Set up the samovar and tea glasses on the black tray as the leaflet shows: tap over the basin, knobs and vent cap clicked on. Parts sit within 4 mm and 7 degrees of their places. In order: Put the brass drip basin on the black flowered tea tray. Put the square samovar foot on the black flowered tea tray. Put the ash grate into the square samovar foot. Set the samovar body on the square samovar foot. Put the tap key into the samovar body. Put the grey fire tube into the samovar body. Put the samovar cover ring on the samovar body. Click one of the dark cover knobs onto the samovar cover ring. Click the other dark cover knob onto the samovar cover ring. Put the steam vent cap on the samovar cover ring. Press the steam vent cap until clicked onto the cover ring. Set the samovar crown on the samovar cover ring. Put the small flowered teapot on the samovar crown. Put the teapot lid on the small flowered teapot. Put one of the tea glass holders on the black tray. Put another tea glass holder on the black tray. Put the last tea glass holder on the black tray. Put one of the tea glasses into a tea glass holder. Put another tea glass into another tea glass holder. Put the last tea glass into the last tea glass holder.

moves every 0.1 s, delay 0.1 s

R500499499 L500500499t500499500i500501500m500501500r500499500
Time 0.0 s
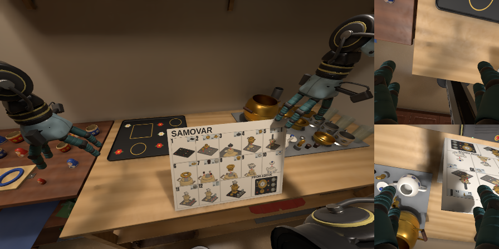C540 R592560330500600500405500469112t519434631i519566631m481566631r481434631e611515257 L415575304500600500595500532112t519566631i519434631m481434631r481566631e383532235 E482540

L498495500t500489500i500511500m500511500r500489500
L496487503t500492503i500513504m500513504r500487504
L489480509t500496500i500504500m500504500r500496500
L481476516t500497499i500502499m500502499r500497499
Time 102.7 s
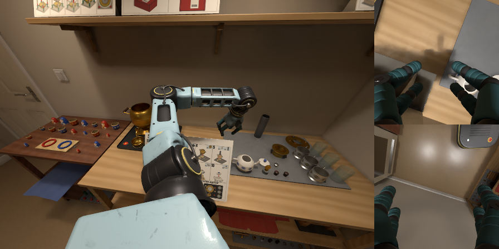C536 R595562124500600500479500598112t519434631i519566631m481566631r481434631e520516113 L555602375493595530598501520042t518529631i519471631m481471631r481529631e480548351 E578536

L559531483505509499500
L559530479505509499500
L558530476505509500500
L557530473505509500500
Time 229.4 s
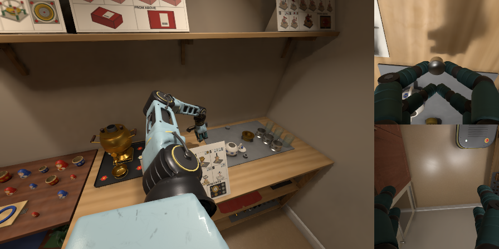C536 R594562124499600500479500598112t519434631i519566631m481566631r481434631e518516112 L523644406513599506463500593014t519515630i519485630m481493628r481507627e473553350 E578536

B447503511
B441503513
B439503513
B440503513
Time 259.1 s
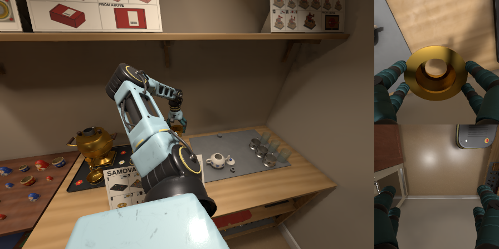C536 R595561124500600500479500598112t519434631i519566631m481566631r481434631e524516113 L484617401500600500401500514081t519547631i519451631m481450632r481546631e462529338 E578536

B433499499
B435498499
B437498500
B440499500
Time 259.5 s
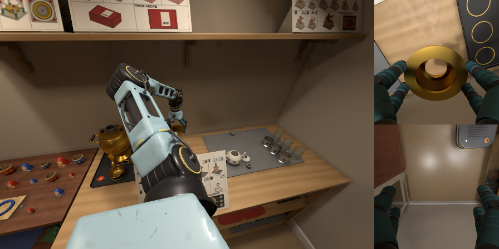C536 R595561124500600500479500598112t519434631i519566631m481566631r481434631e524516113 L484618401500600500401500514081t519547631i519451631m481450632r481546631e462529338 E578536

B445500500
L501500500 B450499500
B455499500
B461499500
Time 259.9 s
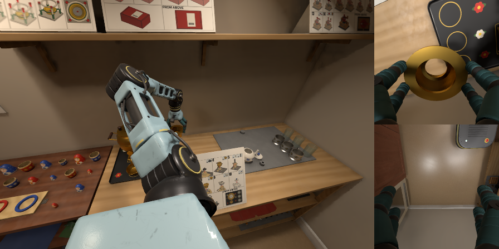C536 R595561124500600500479500598112t519434631i519566631m481566631r481434631e523516113 L484618401501600500401501514081t519547631i519451631m481450632r481546631e461529337 E578536

B468499500
B475499500
B482500500
B490500500
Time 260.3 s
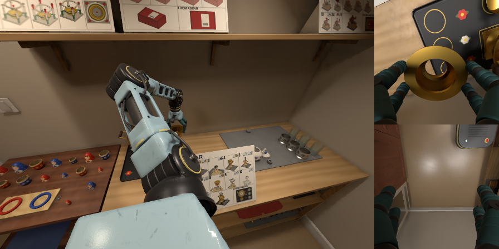C536 R595561124500600500479500598112t519434631i519566631m481566631r481434631e522516113 L484618401501600500401501514081t519547631i519451631m481450632r481546631e460529337 E578536

hold
hold
hold
hold
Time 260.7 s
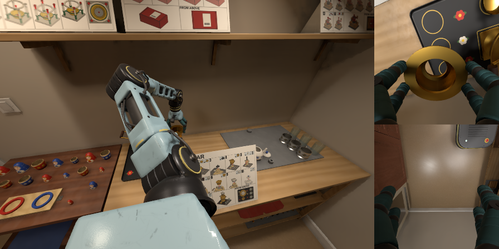C536 R595561124500600500479500598112t519434631i519566631m481566631r481434631e520516112 L484618401500600500401500514081t519547631i519451631m481450632r481546631e458529337 E578536

hold
hold
hold
hold
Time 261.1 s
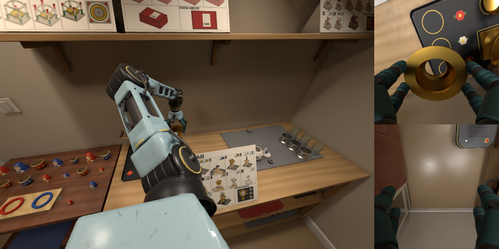C536 R595561124500600500479500598112t519434631i519566631m481566631r481434631e520516113 L484618401500600500401500514081t519547631i519451631m481450632r481546631e458529337 E578536

hold
L494490499
L485480499
L471471500
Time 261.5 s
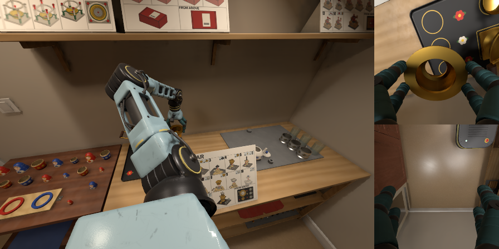C536 R595561124500600500479500598112t519434631i519566631m481566631r481434631e520516112 L483617401500600500401500514081t519547631i519451631m481450632r481546631e458529336 E578536

L460466501
L451463501
L447462501
L444463501e486497485
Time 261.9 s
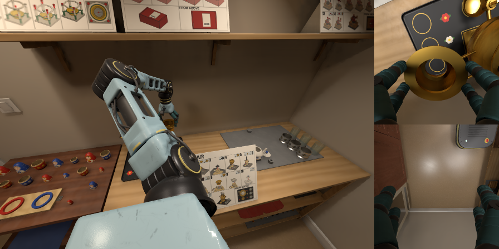C536 R595561124500600500479500598112t519434631i519566631m481566631r481434631e520516113 L469605401500600500401500514081t519547631i519451631m481450632r481546631e454525331 E578536

L442466501e487501488
L439473502e489506493
L437481504e492510499
L437489505e495515505
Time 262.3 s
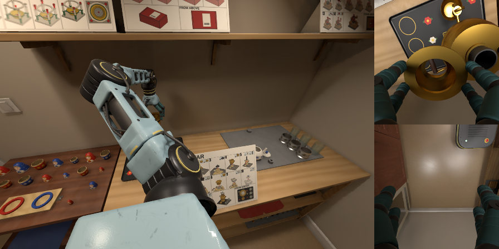C536 R595561124500600500479500598112t519434631i519566631m481566631r481434631e520516113 L449594402501600500401501514081t519548631i519451631m481450632r481546631e449525327 E578536

L441495505e497519509
L451501504
L463505503
L479505502
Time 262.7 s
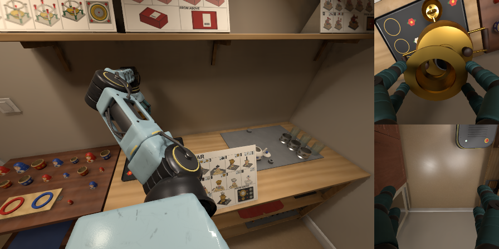C536 R595561124500600500479500598112t519434631i519566631m481566631r481434631e520516112 L430593404502600500401502514081t519548631i519451631m481450632r481546631e448531329 E578536

hold
L498500500
hold
hold
